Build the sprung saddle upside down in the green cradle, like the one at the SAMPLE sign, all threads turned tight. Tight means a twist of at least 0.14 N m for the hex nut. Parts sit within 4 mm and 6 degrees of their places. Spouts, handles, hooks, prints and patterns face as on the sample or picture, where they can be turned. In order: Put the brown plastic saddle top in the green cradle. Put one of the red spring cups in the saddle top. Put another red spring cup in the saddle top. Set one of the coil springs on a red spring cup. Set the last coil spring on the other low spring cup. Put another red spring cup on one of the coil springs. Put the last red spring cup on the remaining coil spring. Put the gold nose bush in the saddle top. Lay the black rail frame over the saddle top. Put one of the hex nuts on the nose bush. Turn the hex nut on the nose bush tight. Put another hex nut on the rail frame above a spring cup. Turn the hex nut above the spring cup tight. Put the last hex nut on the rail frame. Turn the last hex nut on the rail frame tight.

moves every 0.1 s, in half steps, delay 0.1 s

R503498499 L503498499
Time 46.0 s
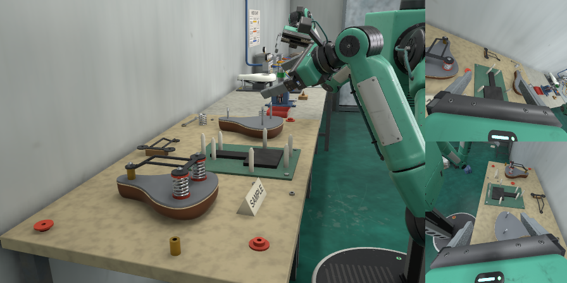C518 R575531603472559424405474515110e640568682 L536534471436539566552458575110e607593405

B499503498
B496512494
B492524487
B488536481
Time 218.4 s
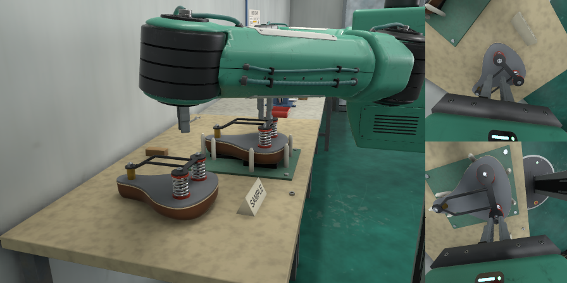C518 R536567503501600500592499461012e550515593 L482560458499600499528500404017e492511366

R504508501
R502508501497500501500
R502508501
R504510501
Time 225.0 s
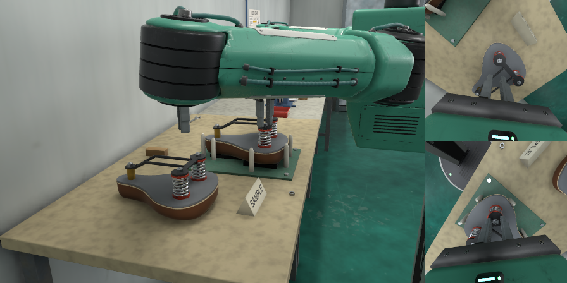C518 R536571503500600499425499434020e551515594 L482560458499600499528500404017e492511366

R502498501500386500500
R502498501500386500500
R504498501500388500500
R502498501500388500500
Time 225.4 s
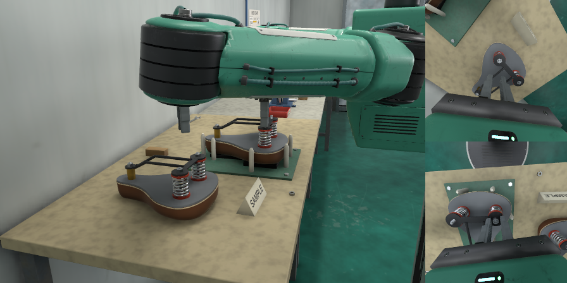C518 R536571503500600499489499401020e551516594 L482560458499600499528500404017e492511366

R502500501499386502500
R503500499499394502500e500504500
R504498501502432501500
R502498501502474501500
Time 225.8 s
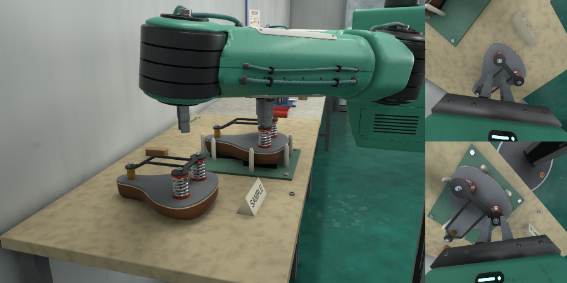C518 R536571503500600499561499421020e551518594 L482560458499600499528500404017e492510366

hold
hold
R504498501
hold
R502498501500500500480
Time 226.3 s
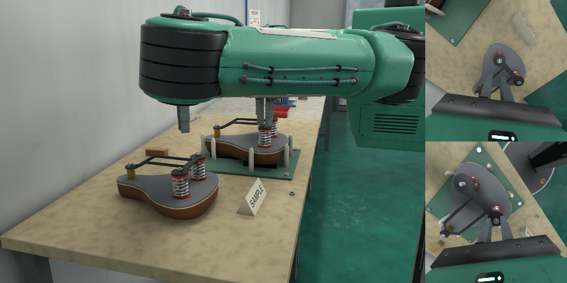C518 R536571503500600500565500424020e550517594 L482560458499600499528500404017e492510366

hold
hold
hold
R502498501500514500500
R502498501500540500500
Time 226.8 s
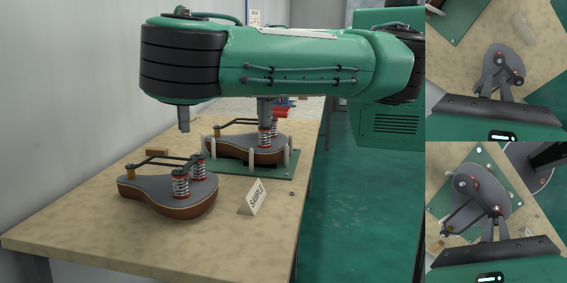C518 R536571503500600500564500423012e550517594 L482560458499600499528500404017e492510366

R502498501500568500500
R501498503500594500500
R503498503500608500500e504494506
R503500503500612500500
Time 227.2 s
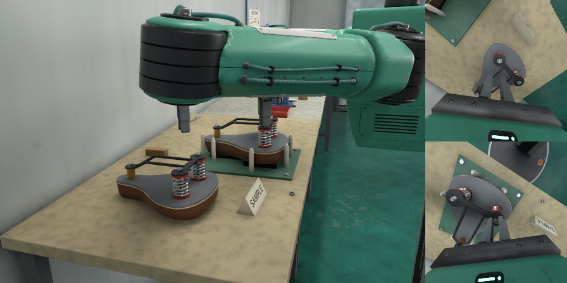C518 R536571503500600500514500401012e551516594 L482560458499600499528500404017e492511366

R503500503500614500500
R503500503500614500500e503490503
R503500503500614500500
R503500503500614500500
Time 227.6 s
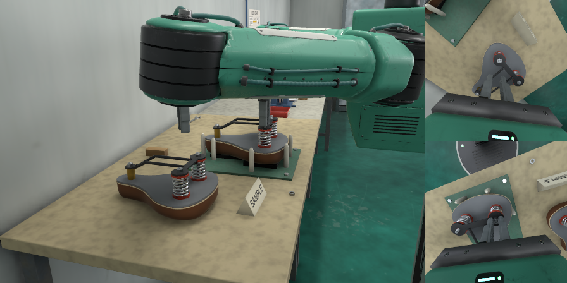C518 R536571503500600500437500423012e551514594 L482560458499600500528500404017e492511366

R504500501500612500500
R504500501500614500500e503492505
R506500502500614500500
R506500502500616500500
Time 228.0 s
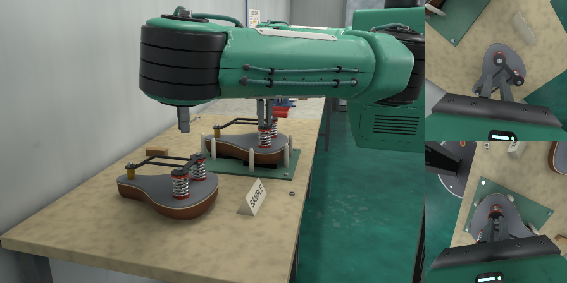C518 R536571503500600499400500495012e551513594 L482560458499600499528500404017e492511366

R506500502500614500500e503488503
R504500501500614500500
R504500501500614500500
R504500501500614500500
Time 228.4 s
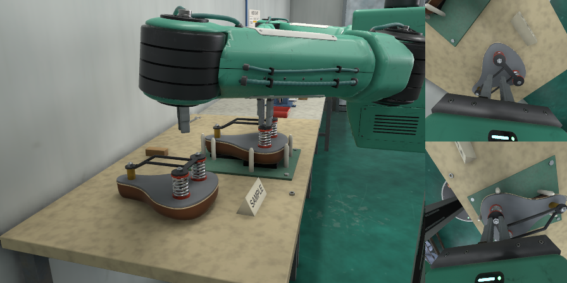C518 R536571503500600499429500571012e551510594 L482560458499600499528500404017e492511366

R504500501500614500500e502488501
R504500501500616500500
R504500501500614500500
R504500501500614500500
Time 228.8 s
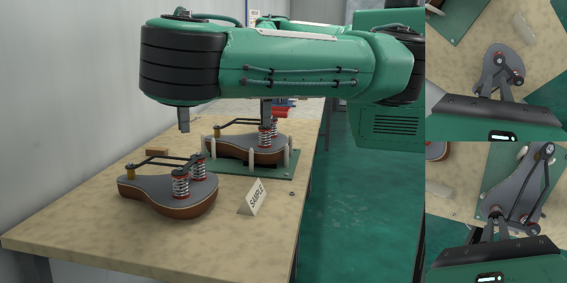C518 R537571503500600500495500600012e552508594 L482560458499600500528500404017e492511366

R504500501500614500500e501488498
R502500501500614500500
R502500501498614499500
R502500501498614499500e503488499
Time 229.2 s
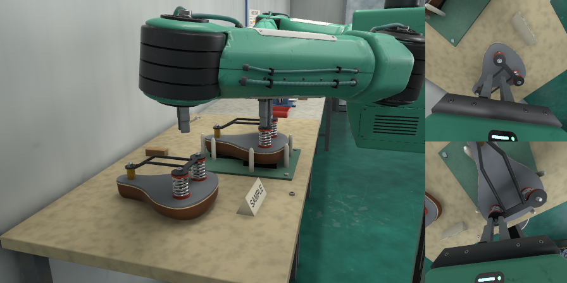C518 R536571503500600500577500564012e552506593 L482560458499600499528500404017e492511366

R502500501500590500500
R504500501500542500500
R504500501500512500500
hold
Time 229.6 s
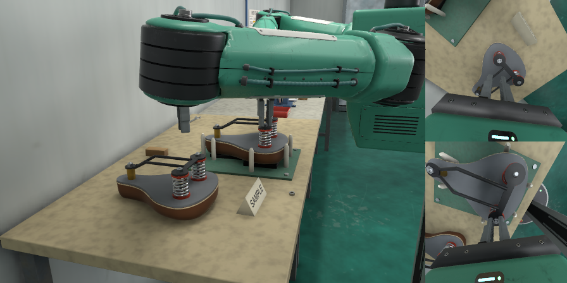C518 R536571503500600499598500518012e552504593 L482560458499600499528500404017e492511366

hold
R504500501500498500510
R504500501500498500508
hold
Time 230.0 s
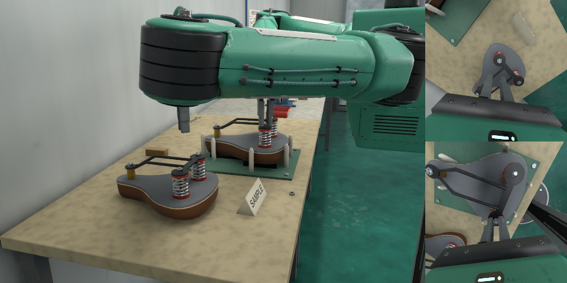C518 R537571503500600499598500518022e552504593 L482560458499600499528500404017e492511366

hold
R502498501500486500500
R502498501500462500500
R502498501500434500500
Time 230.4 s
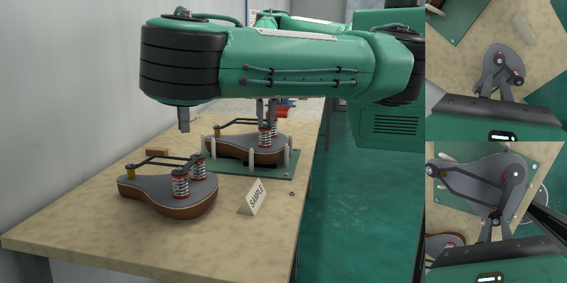C518 R537571503500600499597500525020e552504593 L482560458499600499528500404017e492511366

R502498501500408500500
R502498501499392502500
R502498501499386502500
R502498501500384500500e499508502
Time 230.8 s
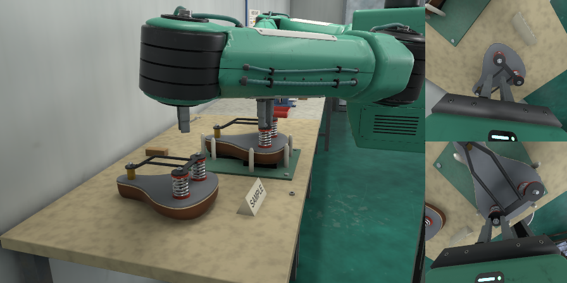C518 R536571503500600499559501581020e552508594 L482560458499600499528500404017e492511366

R502498501502386501500
R502498501499386502500
R504500501499386502500
R504500501500386500500
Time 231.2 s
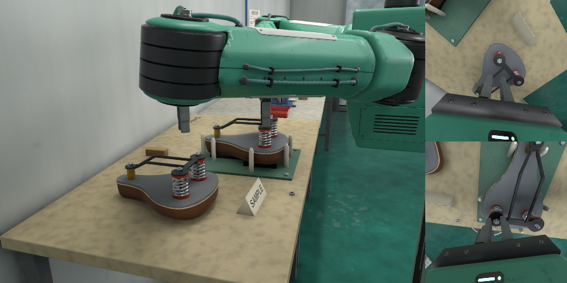C518 R536571503500600499479501598020e551510594 L482560458499600500528500404017e492511366

R502498501500388500500
R502498501500386500500e500508500
R502498501499386502500
R502498501499386502500
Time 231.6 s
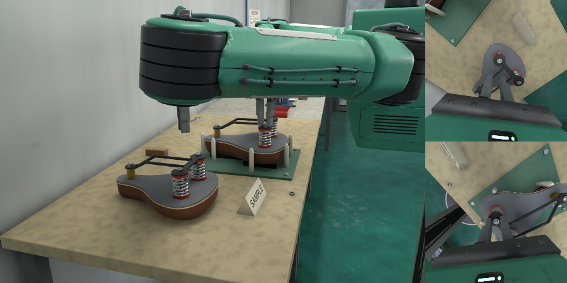C518 R536571503501600500414501550020e551512594 L482560458499600499528500404017e492511366

R504498501500386500500
R504500501500388500500
R502500501500388500500e500504500
R502498501499386502500
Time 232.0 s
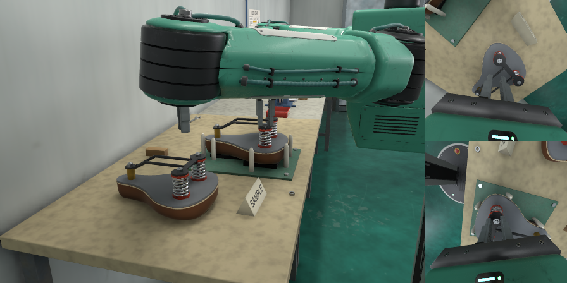C518 R537571503500600499402500481020e551514594 L482560458499600499528500404017e492511366

R502498501499386502500
R504498501500386500500
R502498501500386500500
R502498501500386500500
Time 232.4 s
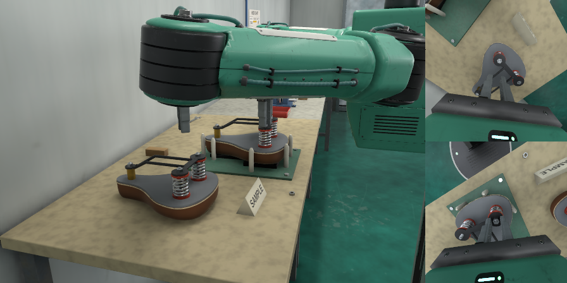C518 R536571503500600499449499414020e551515594 L482560458499600499528500404017e492511366

R502500501501386503500e499504497
R504498501501386503500
R504498499500384500500
R502498501500410500500
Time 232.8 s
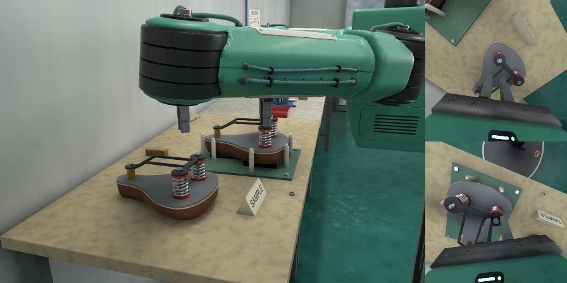C518 R536571503500600499529500404020e551516594 L482560458499600499528500404017e492510366

R502500501500456500500
hold
hold
hold
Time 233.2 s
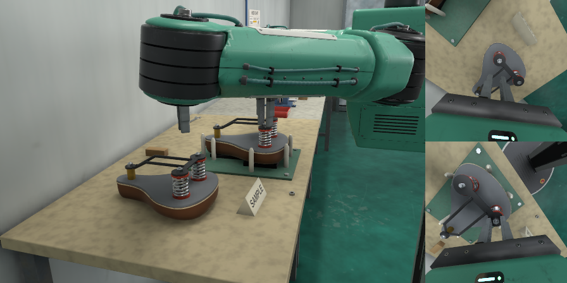C518 R536571503500600499564499423020e551518594 L482560458499600499528500404017e492511366

R502498501
hold
R503498503
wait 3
R502498501500498500480
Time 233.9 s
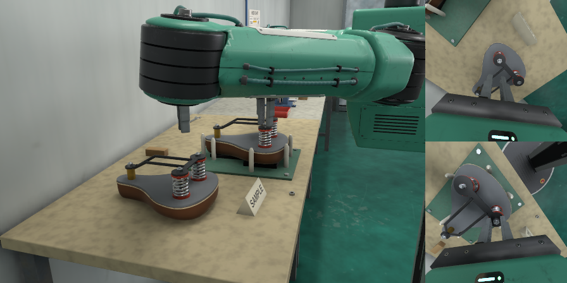C518 R537571503500600499564499423020e551518594 L482560458499600499528500404017e492510366

hold
hold
hold
R502498501500514500500
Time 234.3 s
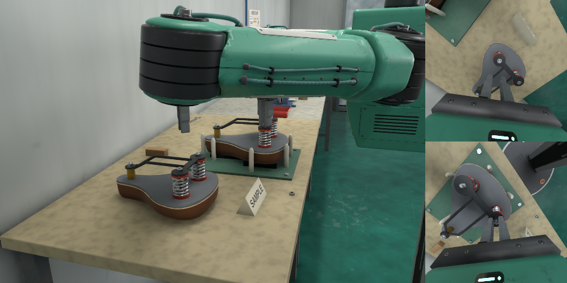C518 R536571503501600500565499424012e551518594 L482560458499600499528500404017e492511366

R502498501500538500500
R503498499500568500500
R504498499500594500500e501494503
R504498499500608500500
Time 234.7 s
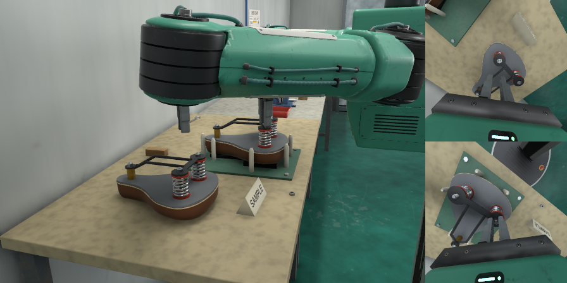C518 R536571503501600500534499406012e551517594 L482560458499600499528500404017e492511366

R503498499500612500500
R503498499500612500500e501492503
R503498499500612500500
R503498499500614500500
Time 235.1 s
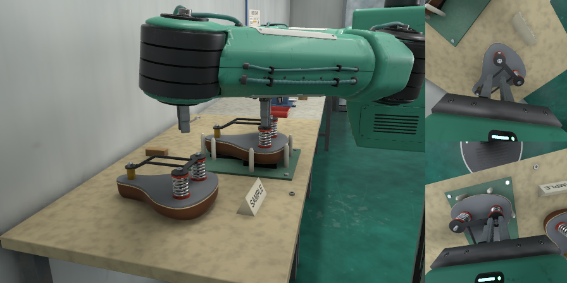C518 R536571503500600500445500416012e551515594 L482560458499600499528500404017e492511366

R502498501500614500500e502488501
R502498501500612500500
R502500501500612500500
R502500501500616500500
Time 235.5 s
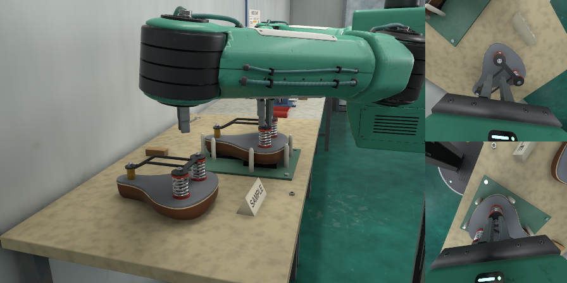C518 R536571503500600500401500484012e551513594 L482560458499600499528500404017e492511366

R502500501500614500500e501492503
R502500501500614500500
R502500501500612500500
R502500501500614500500e502488501
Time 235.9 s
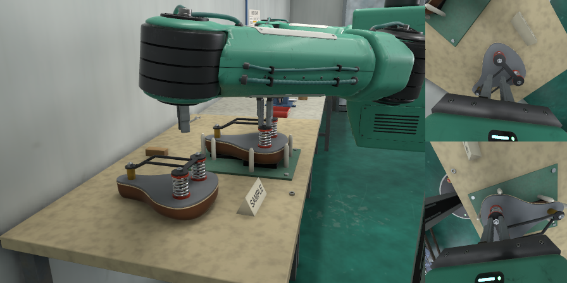C518 R536571503500600500422500563012e551511594 L482560458499600499528500404017e492510366

R501500503500614500500
R503500503500614500500
R503500503500614500500
R503500503500614500500e503490503
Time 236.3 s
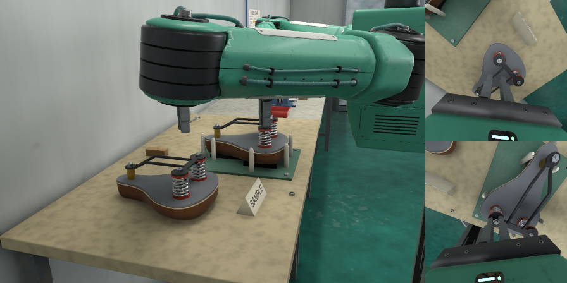C518 R536571503500600500494500600012e551509594 L482560458499600500528500404017e492511366

R503500503500614500500
R503500503500614500500
R503500503500614500500e503490503
R503500503500612500500
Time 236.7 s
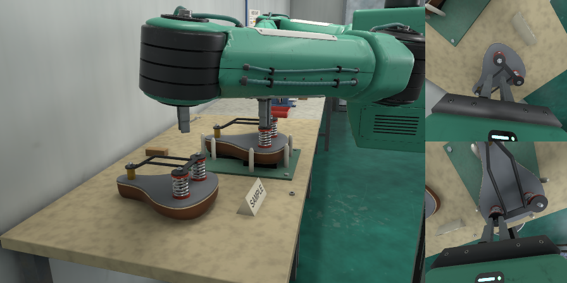C518 R536571503500600500562500578012e552507594 L482560458499600499528500404017e492511366

R504500501500614500500
R504500501500590500500e502488501
R504500501500544500500
R504500501500512500500
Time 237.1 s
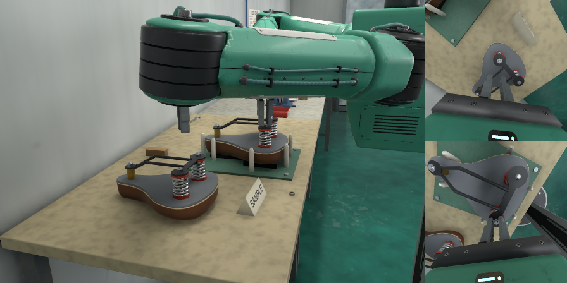C518 R536571503500600500598500520012e552504593 L482560458499600499528500404017e492511366

hold
hold
R504500501500500500510
R504500501500500500508
hold
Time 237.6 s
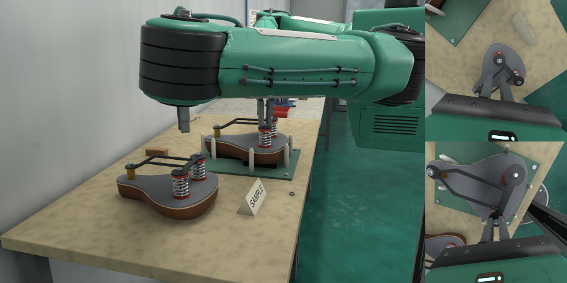C518 R536571504500600500598500518022e552504593 L482560458499600499528500404017e492511366

hold
R500498500500486500500
R500498500500462500500
R503498499500432500500
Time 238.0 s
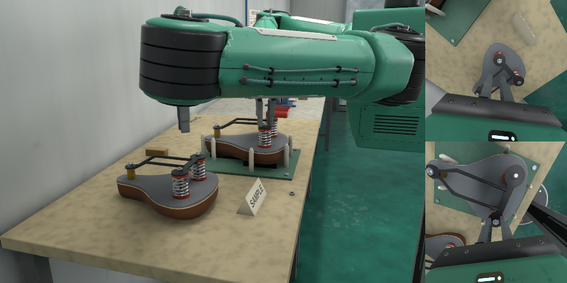C518 R536571504500600500598500522020e552504593 L482560458499600499528500404017e492511366

R504498501499406502500
R504498501499392502500
R502498501500386500500
R503500499500386500500e499508502
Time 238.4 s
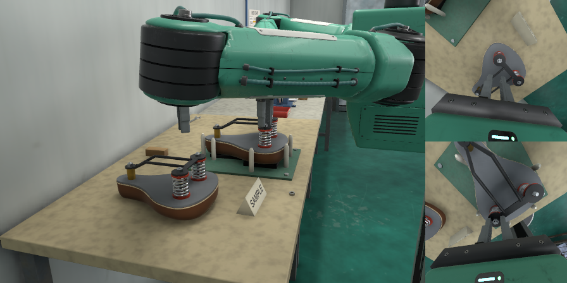C518 R536571504500600499566500575020e552507594 L482560458499600499528500404017e492511366

R502500501500386500500
R502498501500386500500
R502498501500388500500
R502498501499386502500
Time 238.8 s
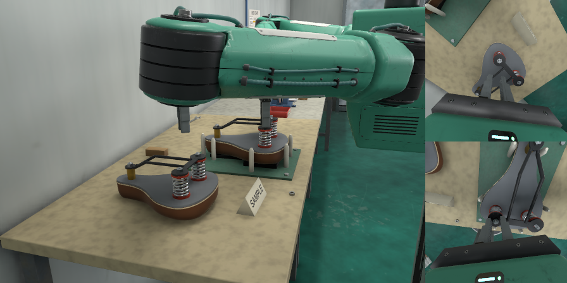C518 R536571503501600500490500599020e551509594 L482560458499600499528500404017e492511366

R504498501499386502500
R504500501500386500500e500508500
R503500499500386500500
R503498499499386502500
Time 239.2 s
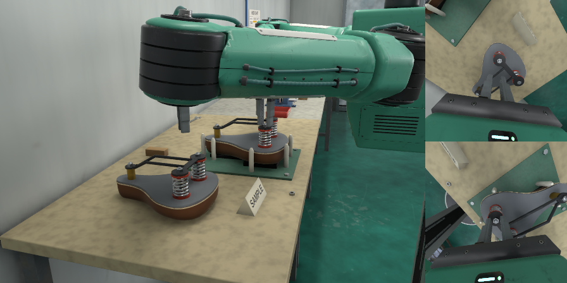C518 R536571503501600500414501550020e551512594 L482560458499600499528500404017e492511366

R502498501499386502500
R502498501500384500500
R502498501500386500500e499508497
R502500501500386500500
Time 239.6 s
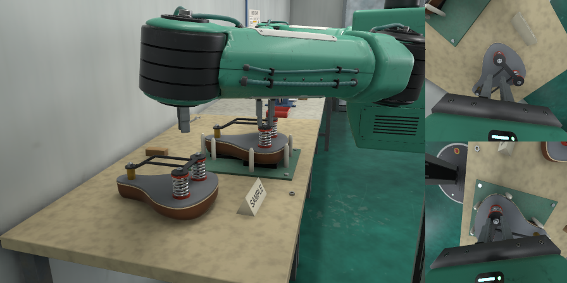C518 R536571503500600499402500480020e551514594 L482560458499600499528500404017e492511366

R504500501500388500500
R504500501500388500500
R502498501499386502500
R502498501499384502500e501502498
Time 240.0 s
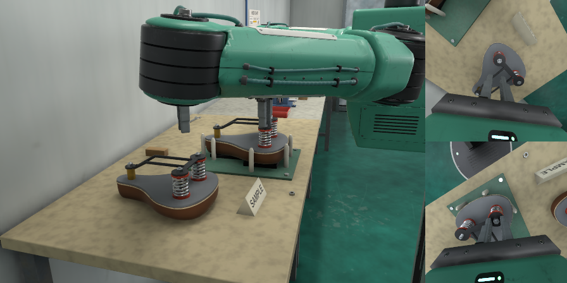C518 R536571503501600499458500409020e551516594 L482560458499600499528500404017e492511366

R502498501500386500500
R502498501502388501500
R502498501499386502500
R504498501500410500500
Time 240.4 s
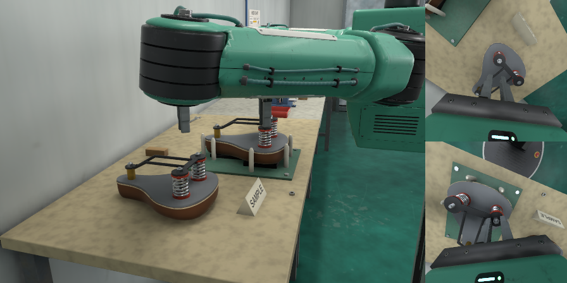C518 R536571503500600500539500408020e551517594 L482560458499600499528500404017e492511366

R504500501500456500500
R503500499500488500500
hold
hold
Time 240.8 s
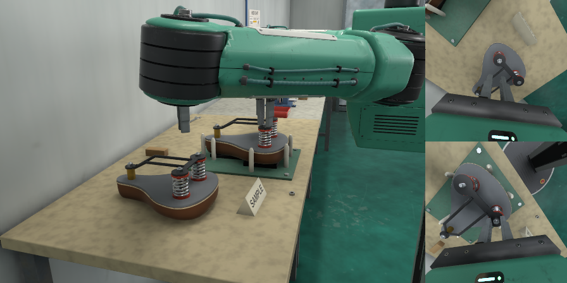C518 R536571503501600499565499424020e551518594 L482560458499600499528500404017e492511366

R502498501500500500480
hold
hold
hold
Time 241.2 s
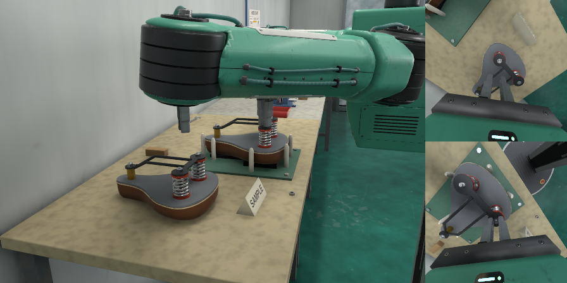C518 R536571503501600499565499424012e551518594 L482560458499600499528500404017e492511366

R504498501499516502500
R504498501499540502500
R502498501500568500500
R502498501500594500500e501490503
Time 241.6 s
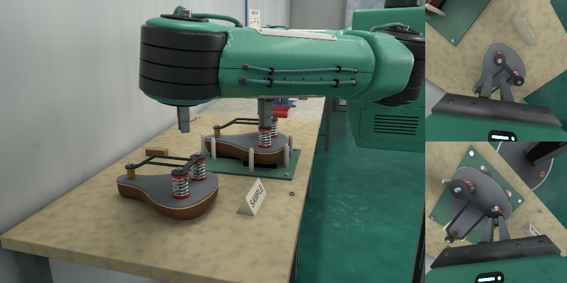C518 R536571503500600499542499409012e551518594 L482560458499600499528500404017e492511366

R502498501500608500500
R504498499500612500500
R504498499500614500500e501492503
R503498499498614499500
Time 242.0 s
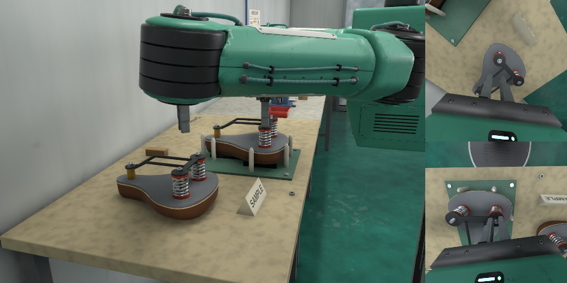C518 R536571503500600500463500407012e551515594 L482560458499600499528500404017e492511366

R503498499498612499500
R503498499498614499500
R503498499498614499500e502490501
R503498499498614499500
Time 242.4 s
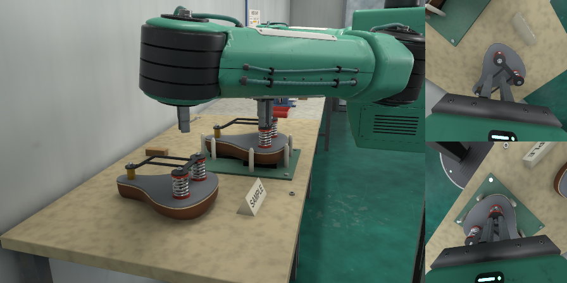C518 R536571503500600500406500465012e551514594 L482560458499600499528500404017e492511366

R503498499500614500500
R502498501500614500500
R502498501500614500500e502490501
R502498501500614500500
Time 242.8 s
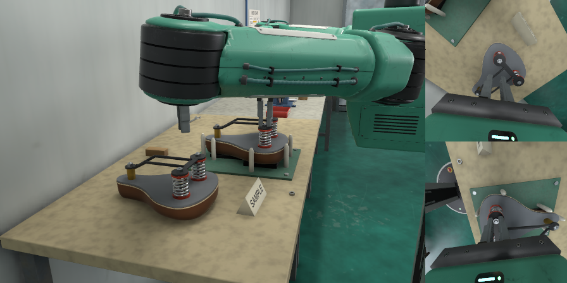C518 R536571503500600500411500545012e551512594 L482560458499600499528500404017e492511366

R502498501500614500500
R502498501500614500500
R501498503500614500500e503490503
R501498503500614500500
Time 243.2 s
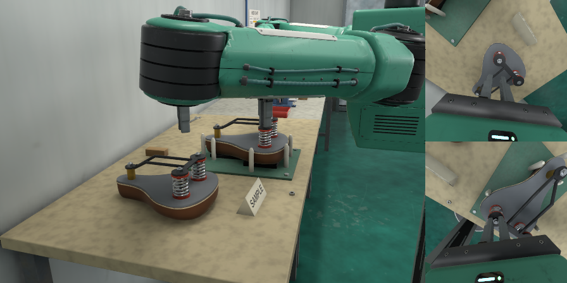C518 R536571503500600500464501593012e551511594 L482560458499600499528500404017e492511366

R501498503500614500500e503486499
R501500503500614500500
R501500503500614500500
R503498503500614500500
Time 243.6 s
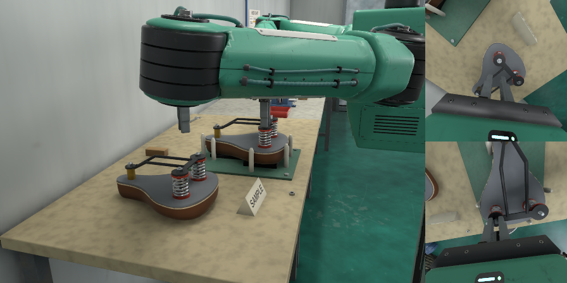C518 R536571503500600499554500584012e551508593 L482560458499600500528500404017e492511366

R503498505500614500500e504486501
R503500503500614500500
R503500503500588500500
R503498503500544500500
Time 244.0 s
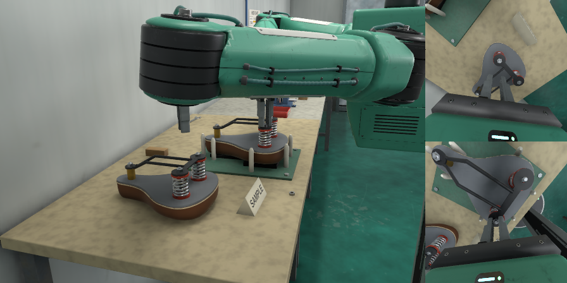C518 R536571503500600499597500523012e552505593 L482560458499600499528500404017e492511366

R503498503500512500500
hold
hold
R502500501501500498510
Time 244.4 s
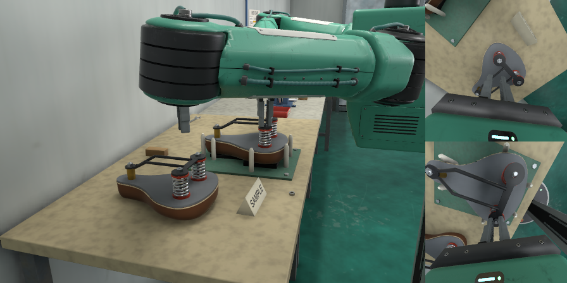C518 R536571503500600499598500517012e552505594 L482560458499600499528500404017e492511366

R502500501501500498508
hold
hold
R502498501499486502500
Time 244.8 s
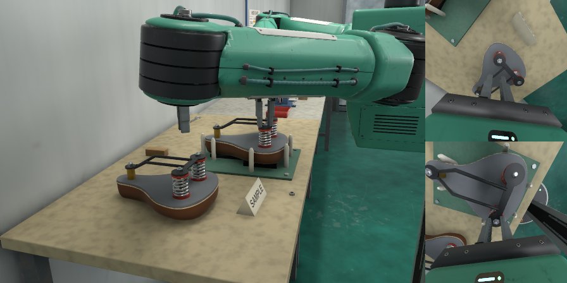C518 R536572503501600499598499517020e552505593 L482560458499600499528500404017e492511366

R502498501499462502500
R504498501500434500500
R504498501502408501500e498506499
R503498499499392502500
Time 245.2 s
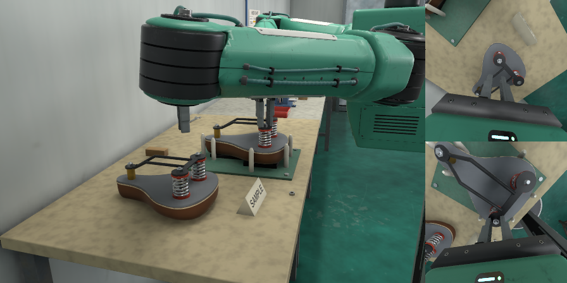C518 R536571503500600500581500558020e552506594 L482560458499600499528500404017e492510366

R503498499500386500500
R502500501500384500500
R502500501500386500500
R502500501499386502500e501508503
